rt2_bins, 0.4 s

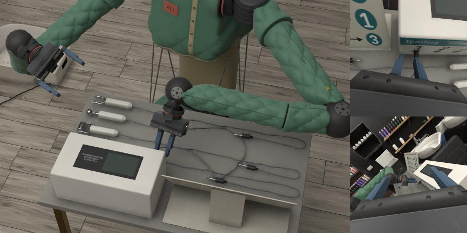R 716 -111 330, 20 97 -12, 88 -23 -42, 110. L 680 183 88, 61 0 -79, 0 -100 0, 27. Camera 1683 736 1595, -58 -29 -76, -44 90 -1

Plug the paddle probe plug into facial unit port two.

0 128 128 128 128 128 128 0 118 174 130 129 128 69 193
